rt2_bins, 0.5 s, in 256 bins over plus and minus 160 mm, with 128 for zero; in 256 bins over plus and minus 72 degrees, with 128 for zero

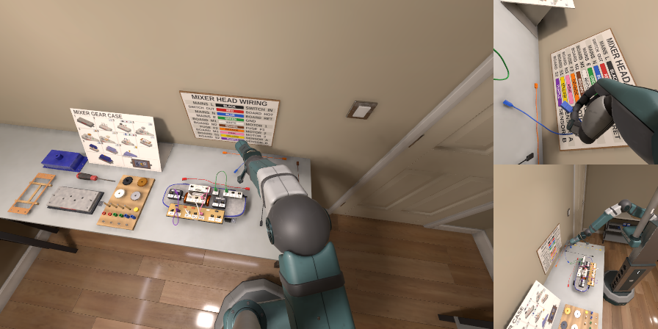R 23 752 208, 29 40 -87, -47 85 24, 0, tips 17 39 107, 19 51 108, 7 46 62. Base. Head 82 58. Camera -50 241 931, 7 52 -85, 99 -14 0

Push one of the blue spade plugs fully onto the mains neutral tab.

0 116 65 120 146 81 154 255 130 135 121 130 122 121 128 128 128 128 128 128 128 128
